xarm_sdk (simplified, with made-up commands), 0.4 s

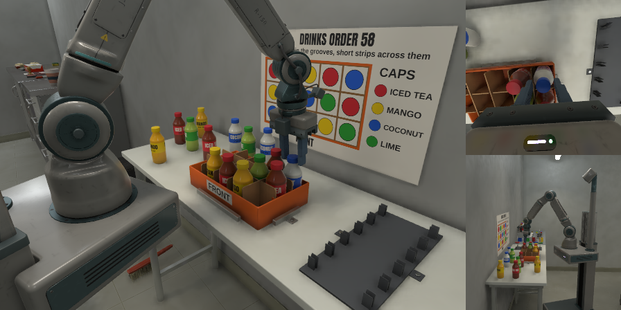R 430 -281 134, 11 -4 -99, -33 -94 0, 43. Base. Camera -226 -519 434, 77 50 -39, 53 -85 -2
arm.set_servo_cartesian([429.7, -280.7, 134.3, 179.9, -6.6, -19.4])
arm.set_gripper_position(335)
base.move(0.0, 0.0, 0.0)

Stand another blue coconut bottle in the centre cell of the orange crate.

arm.set_servo_cartesian([461.3, -252.6, 195.0, 179.9, -6.7, -19.4])
